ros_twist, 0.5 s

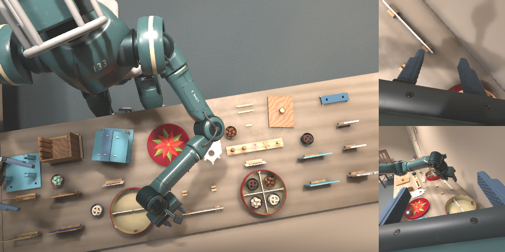R 448 -177 371, 28 96 -9, 96 -27 1, 110. L 583 237 122, 38 32 -87, 65 -76 0, 56. Base. Camera 465 300 1182, -20 1 -98, 6 100 0

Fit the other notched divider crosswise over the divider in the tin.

right_twist: {linear: {x: 0.000, y: 0.000, z: 0.000}, angular: {x: 0.00, y: 0.00, z: 0.00}}
right_gripper: {position: 0.110}
left_twist: {linear: {x: 0.002, y: 0.123, z: -0.016}, angular: {x: 0.00, y: 0.01, z: 1.24}}
left_gripper: {position: 0.056}
cmd_vel: {linear: {x: 0.000, y: 0.000}, angular: {z: 0.000}}
